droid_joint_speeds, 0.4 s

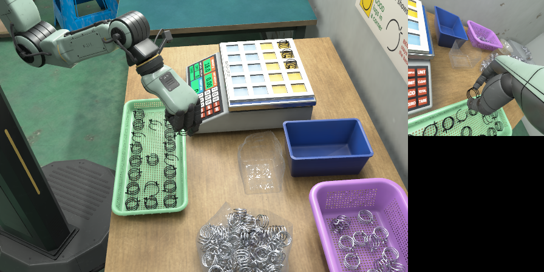R joints 92 13 104 -9 -81 12, 45 -575 123, -1 0 -100, -28 -96 0, 14, tips 19 33 148, 21 79 150, 8 54 78, -13 50 70. Torso joints 654. Base. Camera -580 -956 822, 62 33 -71, 43 -90 -4

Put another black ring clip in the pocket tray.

[-0.32, 0.35, -0.21, -0.12, -0.18, 0.15, 1.00, 0.000, 0.000, 0.000, 0.000, 0.000, 0.000, 0.000, 0.000, 0.000, 0.000, 0.000, 0.000, 0.000, 0.000, 0.000, 0.000]
